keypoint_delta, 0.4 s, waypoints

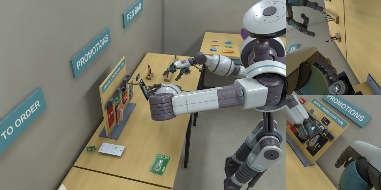R 174 1013 1729, -55 83 5, -82 -53 -22, 66, tips 22 -1 153, 21 116 155, 8 55 93. L 7 1011 1516, -88 39 27, -30 0 -96, 31, tips 22 -28 154, 34 -79 155, 9 -80 155. Base. Camera 1183, -2 56 83, 100 4 0

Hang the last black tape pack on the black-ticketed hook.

R500500500496498499504503501t500500500i501500500m500500500 L489507503504499514495499486t500491499i499503499m500504499
